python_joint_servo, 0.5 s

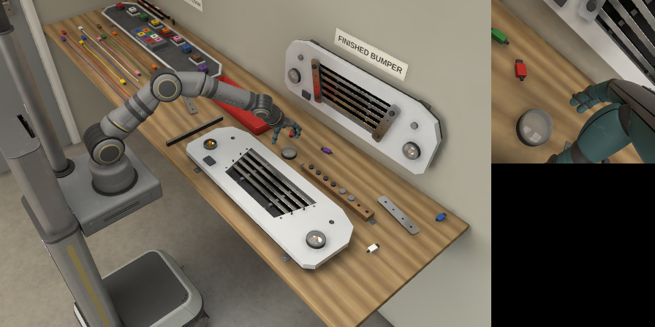R joints 8 49 -24 71 44 31 -37, 632 -200 102, 0 1 -100, 97 -22 -1, 76, tips 13 -5 105, 20 83 105, 5 83 106. Torso joints 573. Base. Camera -224 -1059 1162, 44 56 -70, 79 -62 0
arm.servo_j([0.132, 0.861, -0.413, 1.243, 0.767, 0.537, -0.644])
arm.gripper.move(0.076)
arm.move_thumb(0.013, -0.005, 0.105)
arm.move_index(0.020, 0.083, 0.105)
arm.move_middle(0.005, 0.083, 0.106)
torso.move(0.573)
base.move(0.000, 0.000, 0.000)

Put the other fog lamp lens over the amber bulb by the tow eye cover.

arm.servo_j([0.090, 0.911, -0.451, 1.172, 0.745, 0.544, -0.546])
arm.move_index(0.020, 0.084, 0.105)
arm.move_middle(0.005, 0.084, 0.106)
